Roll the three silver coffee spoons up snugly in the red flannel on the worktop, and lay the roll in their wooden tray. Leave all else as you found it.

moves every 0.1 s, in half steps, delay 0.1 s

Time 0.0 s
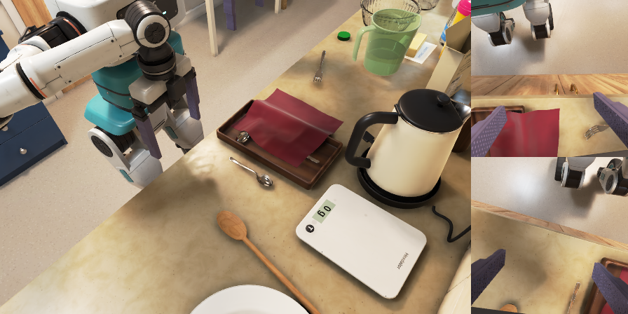C549 R461634386500600500555500584128e395579352 L502608469500600500554500584128e513553542

hold
B504500494
B512500480
B524499463
B533498449
R499502496 L501502494 B538498441
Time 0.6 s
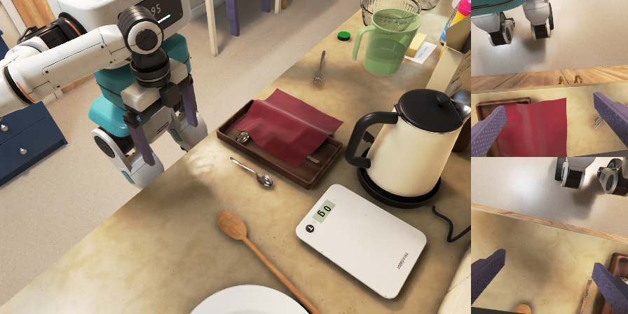C549 R459634379500600500561500579128e392579351 L507608458500600500561500579128e521553533

B538498441
B533499448
B524499461
L500498503 B513499478
R500498503
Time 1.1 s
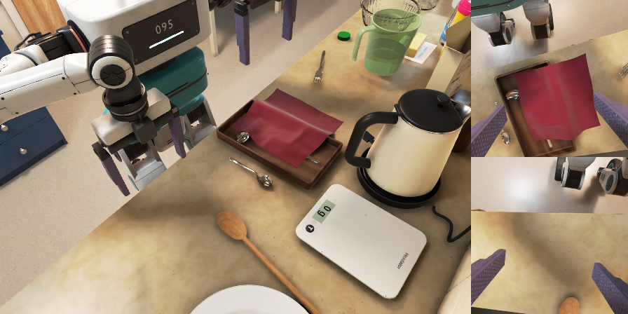C549 R452634360500600501575500566128e380579345 L514609428500600500575500566128e543553498

R502498503
L501500504
hold
R499502498
hold
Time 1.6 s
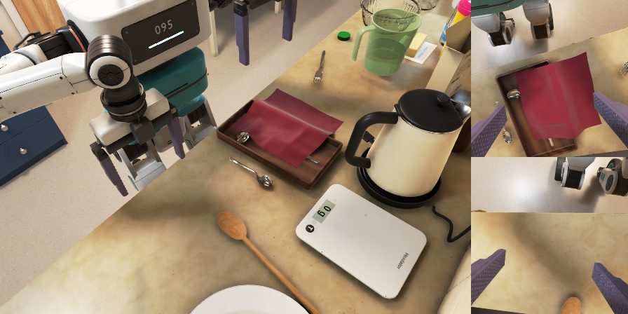C549 R452634360500600500575500566128e379579345 L514609429500600500575500566128e544553497

hold
hold
R530504508500498500460 L516514495500498500460
R562510517500498500460 L536528491500498500460
R586514524500496500460 L553540488500498500460
R596516527500496500500 L559546487500496500460
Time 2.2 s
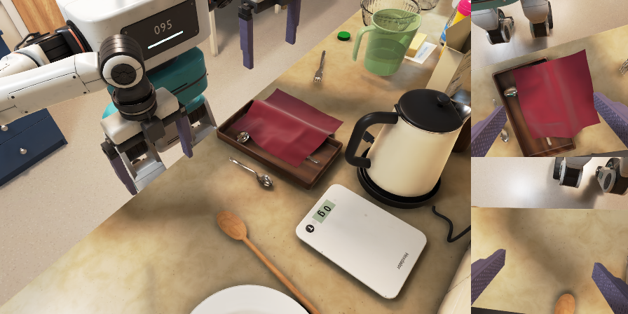C549 R458635362500600500575500567128e386578345 L517611428500600500574500567125e545556497

R599516527499496498460e599490510 L561550485500494500460
R602516528499496498460e596492517 L564550486500496500460
R602516528500496497460e598498523 L564550486500496500460
R602516528500496497460 L565550485499496498473
R602516528499496498460 L565550485499496498500
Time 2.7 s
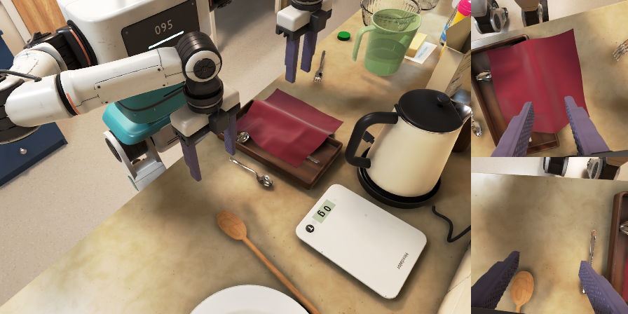C549 R485639370499600500572500570080e414576348 L535625424499600501571500570038e551564497

R602516528499494498467 L564550486499496498500e511522495
R602516528 L565550485499496498500e510522493
R600516526500496497500 L563550484500494500500e509524489
R600516526500496497500 L563550484e509524489
R599516527499496498500 L561546485499496498500
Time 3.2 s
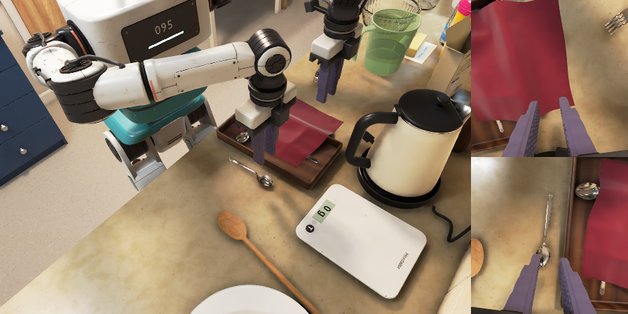C549 R513644378499600501569500573026e441580362 L553639420499600501568500573030e554571495

R588514523499496498500 L552540487499496498500
R572512517498496497500 L540532491
R540506508 L521516495499498498500
R513500501 L506504498
hold
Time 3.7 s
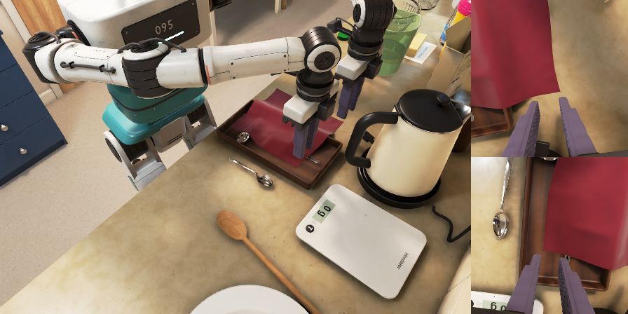C549 R534647384499600500566500575026e459586382 L565649417499600500566500575030e556576491

hold
R502518499 L500518500
R500536500 L500536500
R502546499 L501546502
R502548499 L500548503
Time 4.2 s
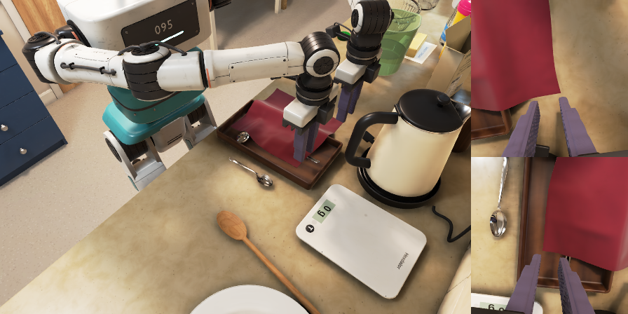C549 R534651383500600500566500575026e459587381 L565653417500600500566500575030e556578491

R501548502 L498546501e503512498
R500540500 L500540500e502508496
R500524500 L500522500
hold
hold
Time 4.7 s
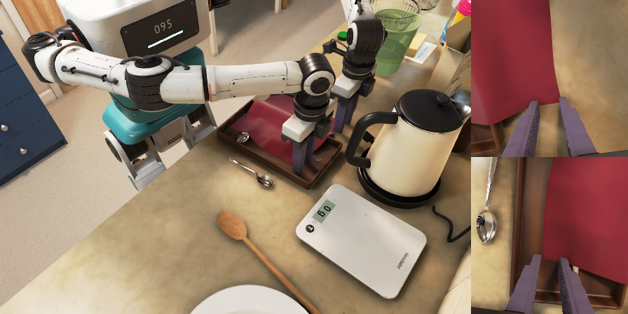C549 R534660383501600500567500575026e459592379 L565662417500600499566500575030e557581491

hold
hold
R500508500 L500508503
R500504500501500502490 L498504501501500502490
R502502503501500502490 L497502500501500502490
R506502505500500500490 L494502495500500500490
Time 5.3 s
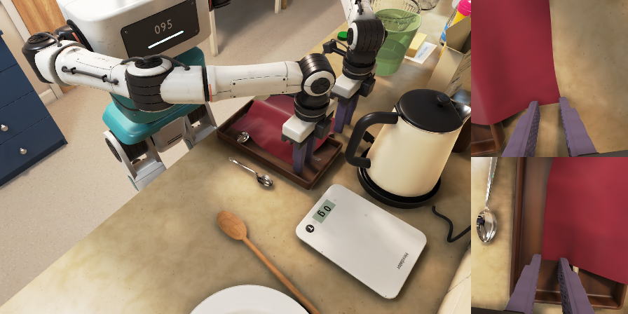C549 R534660383501600500567499575026e459592379 L565662417500600500566500575030e557581491

R509502509 L491502491
R509502509500500500490 L490502490502500499490
R506502508500500500492 L491502491500500500490
R505502506500500500493 L495502494500500500490
L499502498501500502495
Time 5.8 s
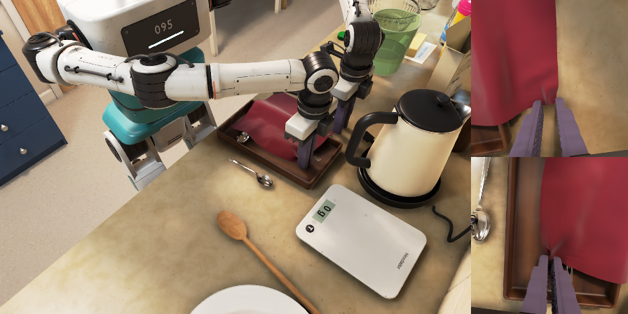C549 R536660385500600500567500575006e460592382 L563662415500600500566500575010e557581489

R501504502500498500495 L499502498501500502495
hold
hold
hold
hold
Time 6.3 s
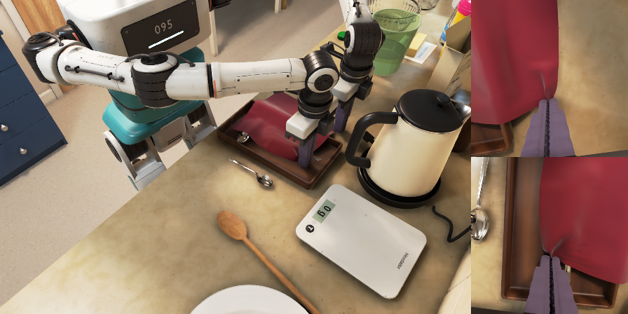C549 R536660386501600500566500575002e461593383 L563662415500600500566500575002e557581488

R495480504 L495478506
R488454511 L488452511
R480430517 L482430516
R474420522 L474420522e490464527
R464410531 L464412531e487460534
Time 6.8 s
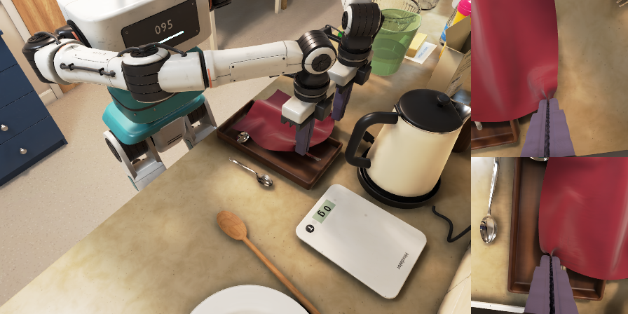C549 R533649388501600500566500575002e458587380 L560650418500600500566500575002e556578492

R453404544 L453406541e487462539
R446402549 L447402546e486464542
R446404549 L445402547e484466539
R446404549 L446402549e481468536
R445404547 L445402547e480466530
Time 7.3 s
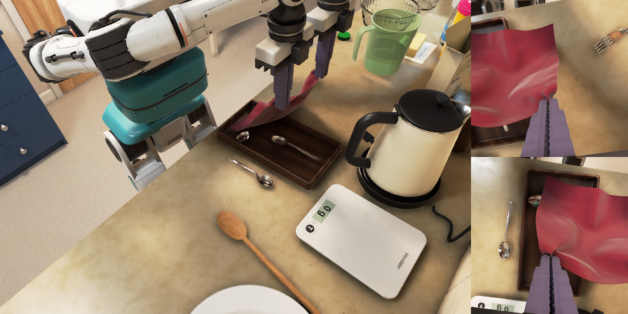C549 R520623400501600500566499575002e450571376 L546624429500600499566500575002e552567503

R437406539 L435404540e477462519
R426414524e450440496 L426410527e474458504
R413438496e430444479 L413432499e472454478
R406460469e418466456 L403454472e469450454
R404482446e408476448 L402478450e467452437
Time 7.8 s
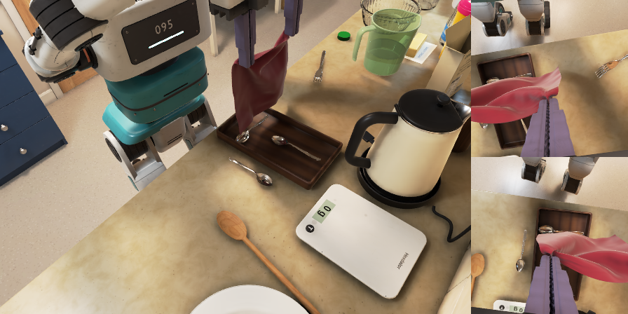C549 R499601406501600499566500575002e437556374 L526601435500600500566500575002e545556506

R406496435e404486449 L405494438e464458427
R407502434e406504449 L406500435e459464423
R407504434e410516451 L406502432e454468422
R407504434500500503500e409520457 L406502432
R409502433e401510473 L407502434
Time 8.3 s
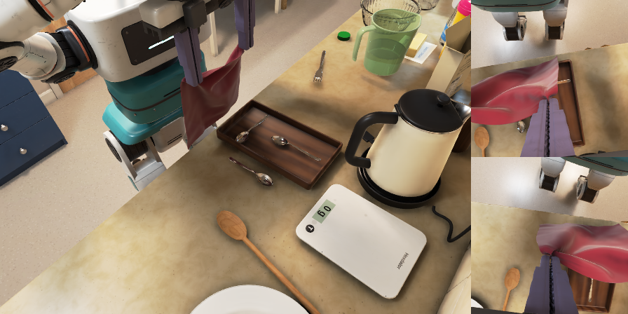C549 R473600388501600500566499575002e410554359 L499600418500600501566499575002e534545486

R410502434e398512482 L407502434
R409500435e399516490 L407502434498498501500
R407500434e400520496 L407502434
R410500437e407522501 L409502435
R424502446e423518506 L421502446
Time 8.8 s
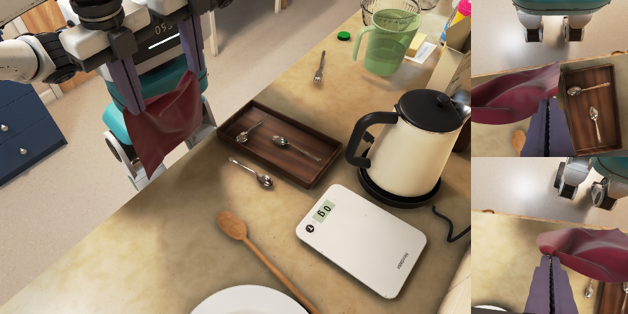C549 R448600370501600500566499575002e382559354 L473600399500600501565499576002e516540464

R442502458e445518506 L439500457
R468500476 L468500476
hold
hold
hold
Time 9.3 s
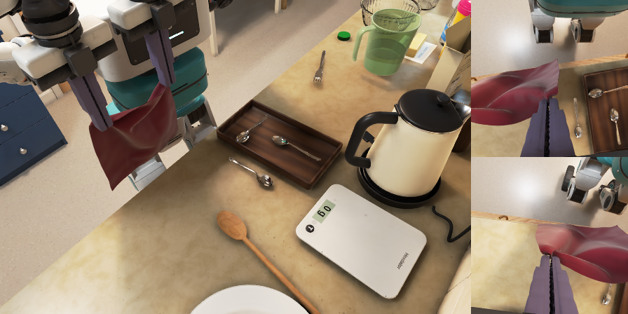C549 R437600362500600500566500575002e369563355 L462600392500600500565500576002e504542453

hold
hold
hold
hold
R500500500500498500500
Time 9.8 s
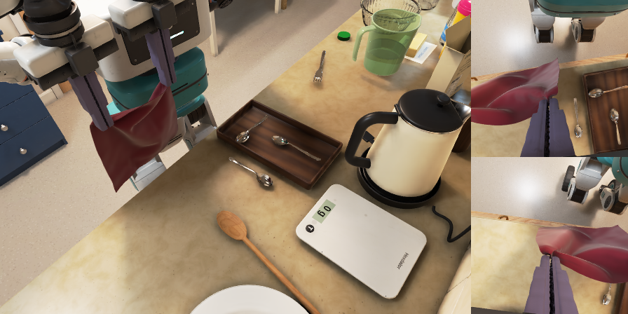C549 R437600362500600500566500575002e369563355 L463600392500600500565500576002e504541454

hold
hold
hold
hold
hold
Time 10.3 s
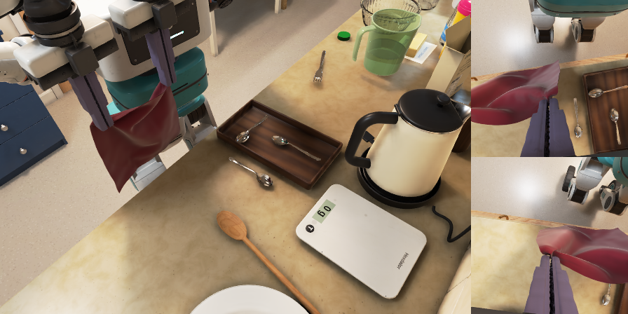C549 R437600362500600500565500576002e369563355 L463600392500600500565500576002e504541454

hold
hold
hold
hold
hold
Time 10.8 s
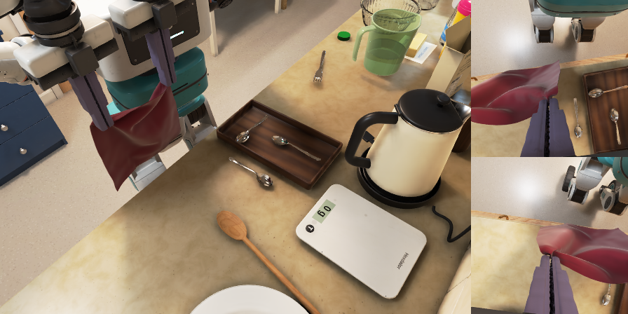C549 R437600362500600500565500576002e369563355 L463600392500600500565500576002e504541454

R499524498 L502524499
R500552497 L503552498
R507576490 L511576495
R516590481e495530486 L519590489e524522485
R529588472e507524485 L531590475e520528480
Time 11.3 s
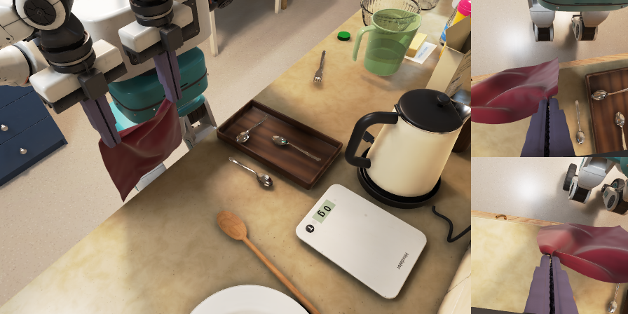C549 R438613361500600500565500576002e368568353 L464613391500600500565500576002e508544452

R542580462e523520484 L543580464
R548574458 L548574458
R551572455 L550572456
R553570454 L551572455
R553568454 L550570454
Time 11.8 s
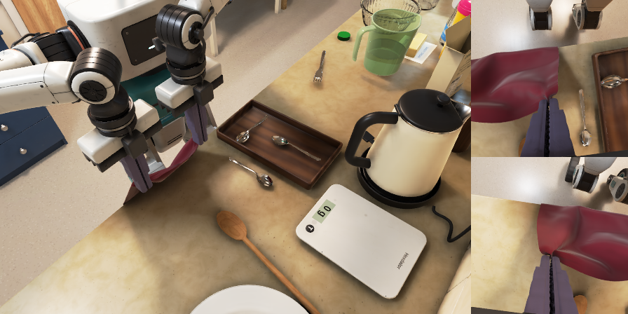C549 R450635350499600501565500576002e375574348 L477635380499600501565500576002e514554445

R551560455 L551560455e508538474
R550552456 L550552456
R550544456 L548544458
R551540455e551510495 L550542456
R551536455 L550536456
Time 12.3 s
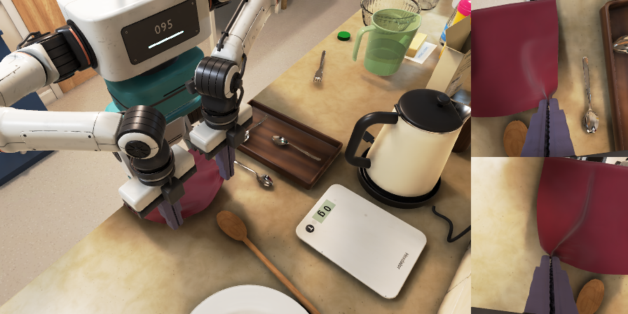C549 R465650338499600501565500576002e389579344 L491650368499600501565500576002e517567437

R550532456 L550532456
R547524459 L547524459
R543516464 L542516462
R538510467 L537510466
R533508471499500498528 L533508471499500498528
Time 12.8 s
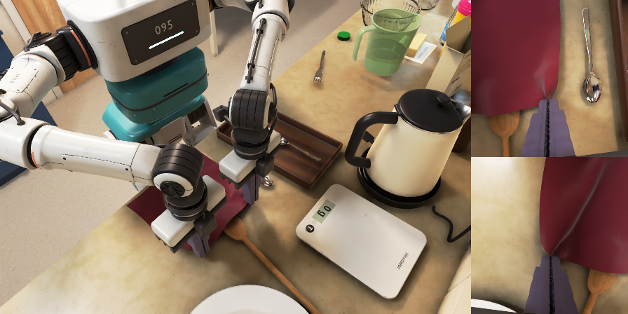C549 R478657327500600500565500576002e404583344 L503657357499600501565500576002e515580431

R518504480 L522506486e487508492
R502500489 L513502501e502492503
R491498491 L509496509
R489500488 L508498511
R493500490 L506500508
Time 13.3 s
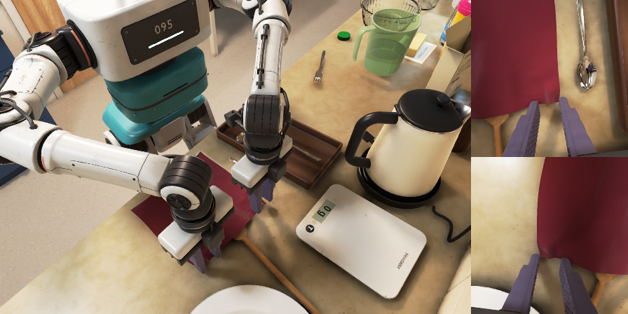C549 R480658322500600500565500576030e408584344 L508658356500600500565500576030e513582430

R496500495 L505500504
hold
hold
hold
R500476500 L505476506
R503454508500500500494 L511452519
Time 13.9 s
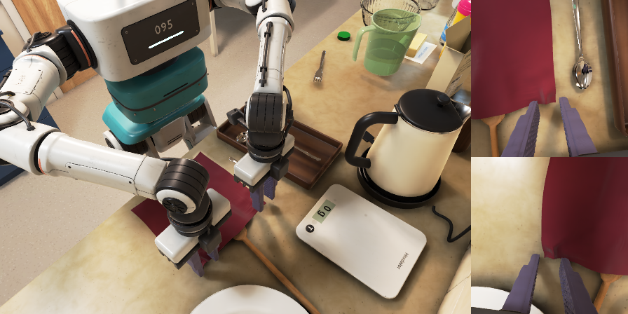C549 R479658321500600500565500576030e408584344 L509658356500600500565500576030e515581431

R515458538500502500500 L522444554
R528474569e514476509 L527448589e569426578
R535488586e521478512 L532460615e576424601
R538496593e527484513 L530474634e573436615
R539500595500502500500e532488514 L529482639e568452621
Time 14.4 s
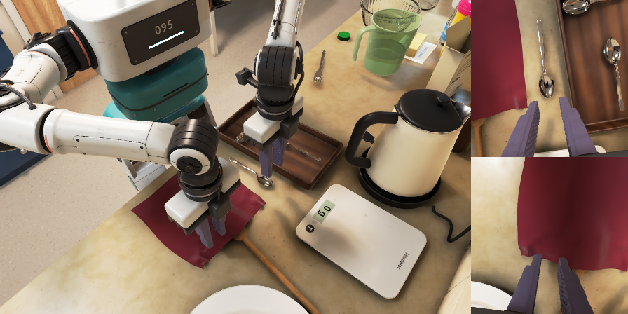C549 R484650334500600500566500575024e410579346 L515645374500600499565500576030e529565447

R539500595e536488516 L531482641e559464625
R539502595502502499500e540490518 L532482643e548474628
R539502595e544490520 L532482643e540486634
R539500595503502500500e549490524 L531484641e531500638
R538500593 L531484641e523516641
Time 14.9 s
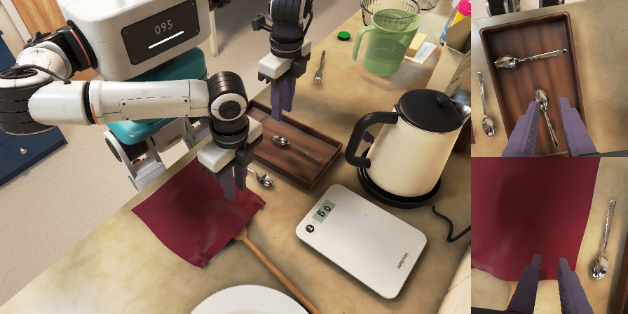C549 R495650360500600499567500574024e421575351 L523640412500600499565501576030e544556484

R533502580 L529484639e525546643
R526500563500502500500 L530484634e519566639
R515500538 L527486612
L519490585
L508496549
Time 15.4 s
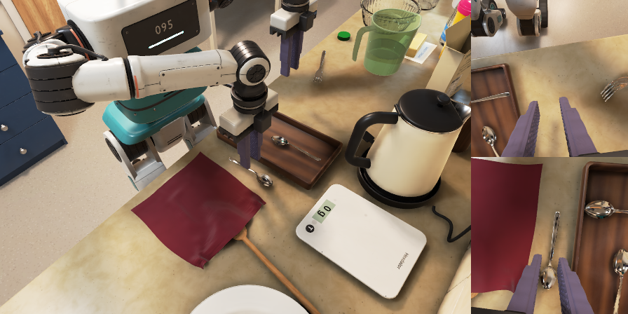C549 R503650380499600499568501573024e432573358 L531635448500600498565501576030e549569522

L503498518
hold
hold
R500514500
R501528502500498500500
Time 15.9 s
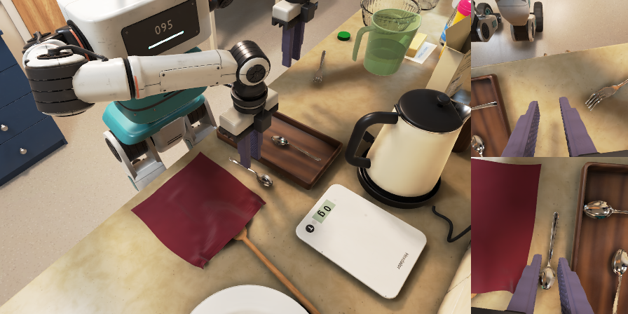C549 R503650380500600500568500573024e432573358 L532635454500600500565500576030e549573528

R500536503
R498538501500498500500
R498536501
R498530501
R500516503
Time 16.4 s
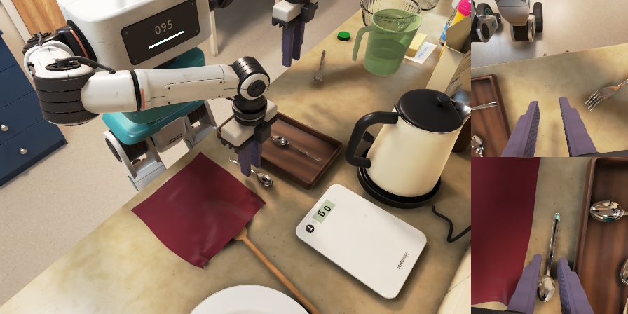C549 R502659380500600500567500574024e433578357 L532635454500600500565500576030e549573527

hold
R500500500
R500500500500498500500
hold
hold
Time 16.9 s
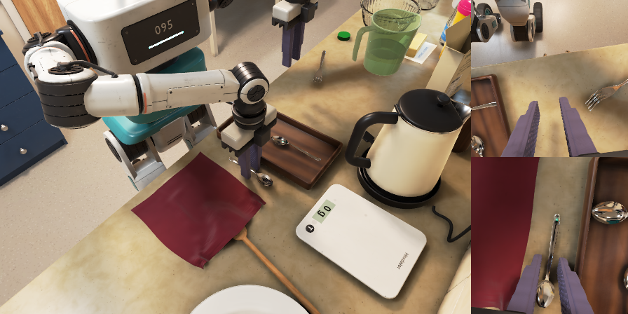C549 R502662381500600500567500574024e433579356 L532635454500600500565500576030e549573527

R500500500500500500482
hold
hold
hold
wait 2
R500474500
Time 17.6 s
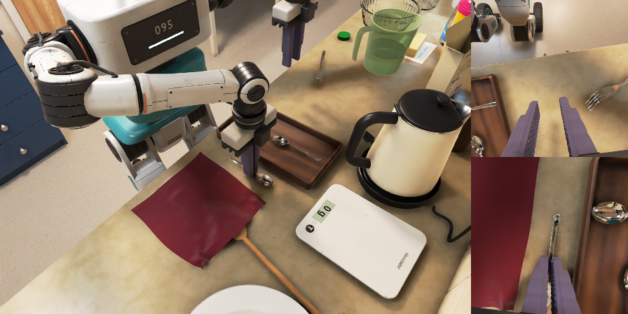C549 R502662381500600500567500574005e433579356 L532635454500600500565500576030e549573527

R498450497500504500500
R487440492500516500500
R474444484500532500500
R460466475500552500500e455468488
R449490470500568500500e447474484 Le504508499
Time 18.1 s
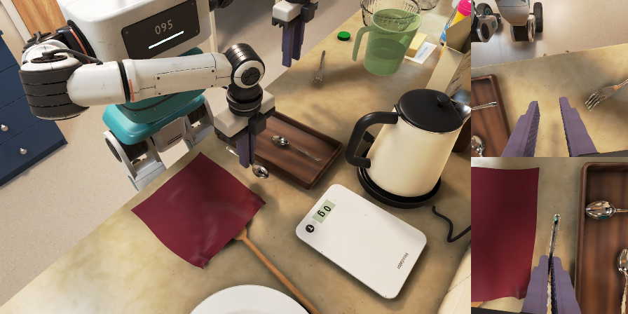C549 R500650379500600500576500565005e429573356 L532635454500600500565500576030e549573527

R444502467500574500500e443482482
R443506465501574502500e441486483 L500502500
R441506466501576502500e441486486
R441506466500576500500e440488489
R441506466500576500500e440490492
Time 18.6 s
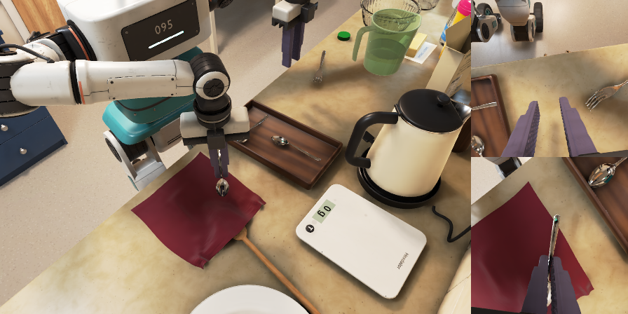C549 R484649369500600500600500502005e413568351 L532635454500600500565500576030e549574527

R444506467500574500500e444492494
R452508471501568502500e453492497
R461512477501558502500e465498496
R474524484500536500500e479506495
R486536491498516501500
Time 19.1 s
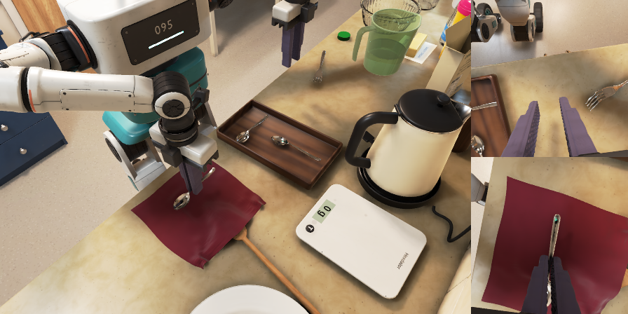C549 R470652361500600501580500440005e398566350 L532635454500600500565500576030e549573527

R492542496
R497540500500500500512
R500524500
hold
hold
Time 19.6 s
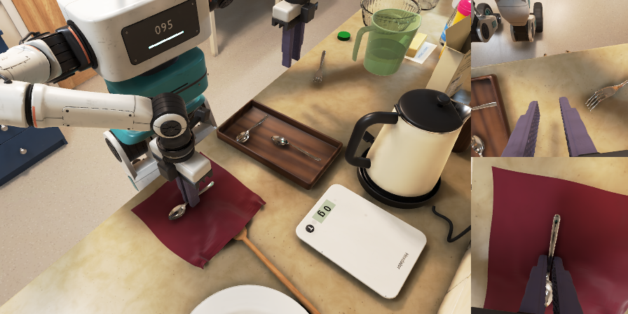C549 R468661360500600500575500434018e398569348 L532635454500600500565500576030e549574527

hold
hold
hold
hold
R502478499
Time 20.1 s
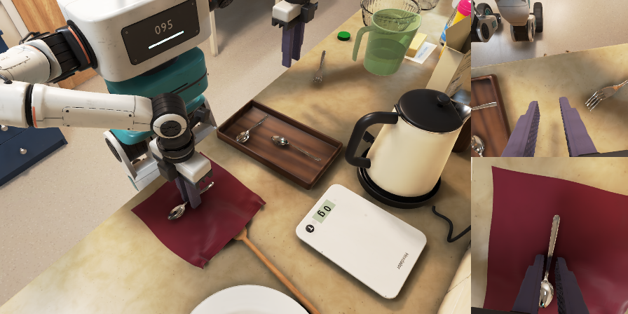C549 R468661360500600500575500434017e398569348 L532635454500600500565500576030e549574527

R502456503500500500506
R512442521
R525444538500498500500
R541466559e548470522
R551488574500498500500e568476525
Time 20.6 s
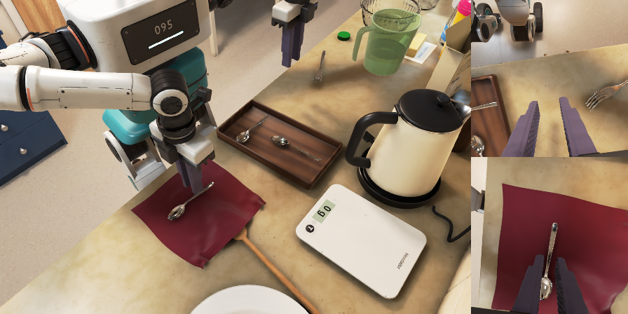C549 R471650364500600500576500435017e399565350 L532635454500600500565500576030e549573527

R553500580e573484526
R554502582500498500500e573488529
R554502582e573492533
R554500582502496499500e571494537
R555500579e568496539
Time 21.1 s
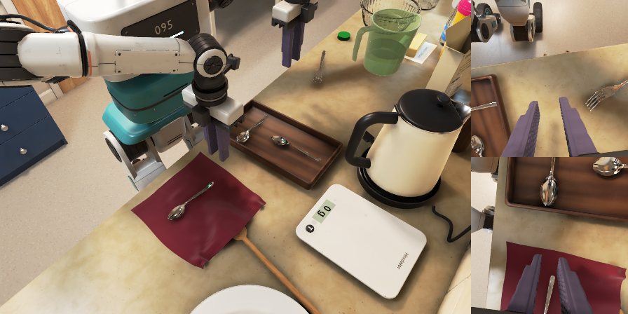C549 R485649386500600499577500436023e419560359 L532635454500600500565500576030e549574527

R555500579502498499500e569498544
R553500580502498499500
R552502578
R545502566500498500500
R535500551
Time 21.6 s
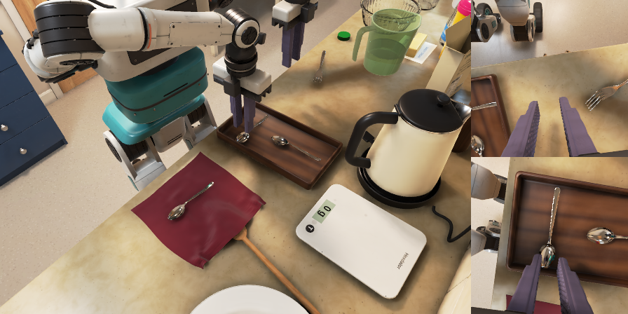C549 R500649408500600500578500438023e438560372 L532635454500600500565500576030e549573527

R518498529500498497500
R506500508
hold
hold
R499514498
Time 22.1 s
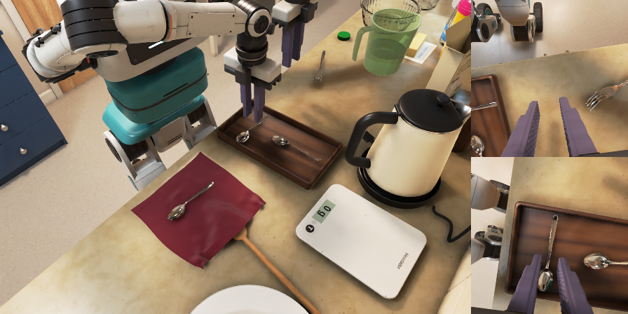C549 R505649415500600500579500439023e444561377 L532635454500600500565500576030e549573527

R499528498
R500536497500502500500
R500536497
R499536498
R500532500500502500500
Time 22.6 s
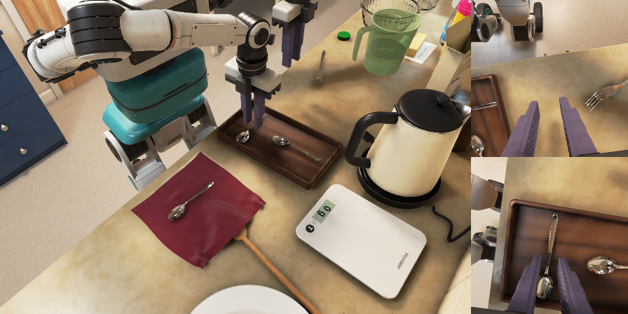C549 R505656415500600500579500438023e445564376 L532635454500600500565500576030e549574527

R500518500
hold
hold
hold
R500500500500500500483
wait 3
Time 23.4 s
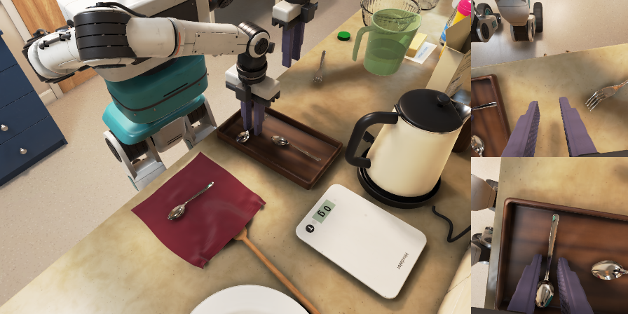C549 R505660415500600500578500437023e447566376 L532635454500600500565500576030e549574527

hold
hold
R500500500500500500497
hold
hold
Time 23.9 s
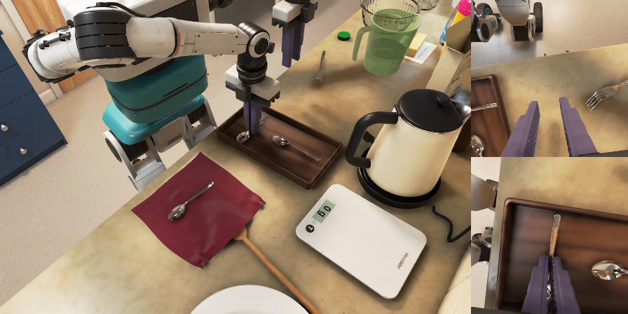C549 R505660415500600500578500437005e447566376 L532635454500600500565500576030e549573527

R500476500500500500507e494484505
R498452497
R485444476
R468450452 L500500500
R455472431
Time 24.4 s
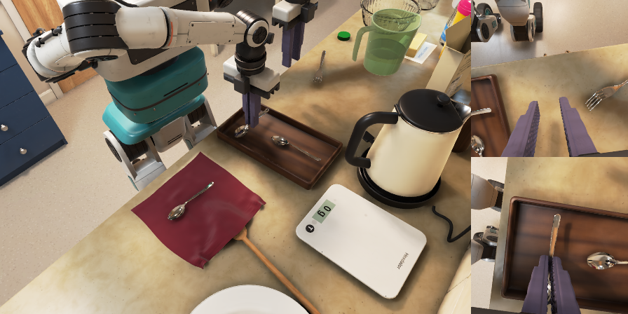C549 R504652413500600500578499437005e443561375 L532635454500600500565500576030e549573527

R445494421501502502500
R442504416e430498452
R443506415498502501500
R443504415498502501500
R442504416498502501500
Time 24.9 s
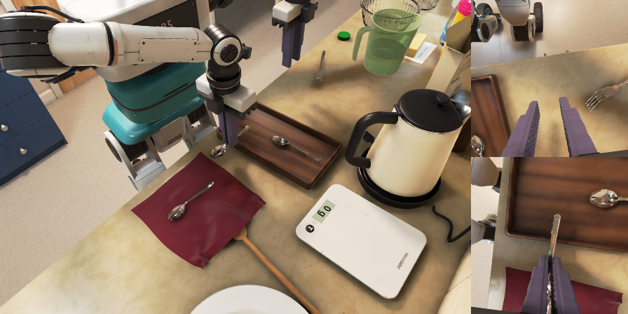C549 R489649391501600500577500437005e424560361 L532635454500600500565500576030e549574527

R443506418498502501500
R443506418e428512473
R444506417500502503500e430512479
R449508423e437516481
R463520445500502500500e458518486
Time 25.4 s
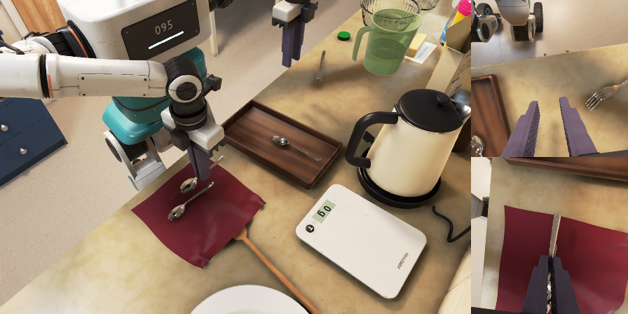C549 R473651368500600500576500435005e403563352 L532635454500600500565500576030e549574527

R479534471
R492538489
R499536496498500501512
R500524500
hold
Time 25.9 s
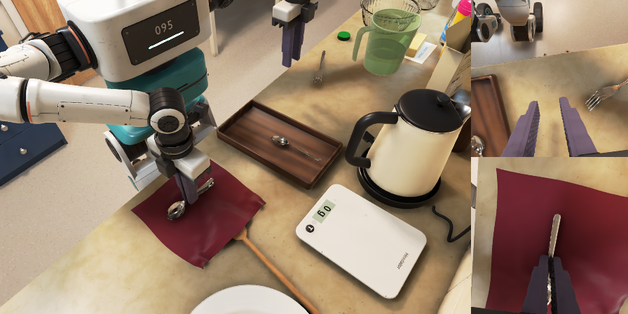C549 R468659360500600500576500435005e397568348 L532635454500600500565500576030e549574527

hold
hold
hold
hold
R502476499
